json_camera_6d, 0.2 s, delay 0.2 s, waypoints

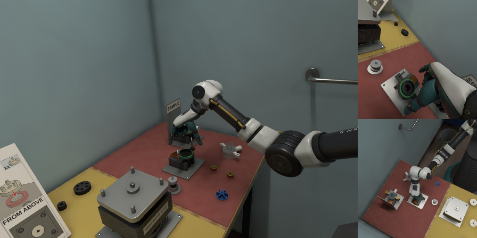R 23 89 828, 10 92 37, -97 0 24, 71, tips 15 -12 123, 15 105 124, 6 44 74, -10 40 66, -22 39 60. Base. Camera 526, -7 -91 -40
{"arm": {"position": [0.023, 0.089, 0.828], "rotation": [-0.222, 0.384, -0.896, -0.970, 0.003, 0.241], "gripper": 0.071, "thumb": [0.015, -0.012, 0.123], "index": [0.015, 0.105, 0.124], "middle": [0.006, 0.044, 0.074], "ring": [-0.010, 0.040, 0.066], "little": [-0.022, 0.039, 0.060]}, "base": [0.000, 0.000, 0.000]}

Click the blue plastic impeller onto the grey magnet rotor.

{"arm": {"position": [0.054, 0.095, 0.788], "rotation": [-0.099, 0.422, -0.901, -0.993, 0.024, 0.120], "gripper": 0.043, "thumb": [0.015, 0.008, 0.124], "index": [0.015, 0.082, 0.126], "middle": [0.006, 0.044, 0.074], "ring": [-0.010, 0.040, 0.066], "little": [-0.021, 0.039, 0.059]}, "base": [0.000, 0.000, 0.000]}
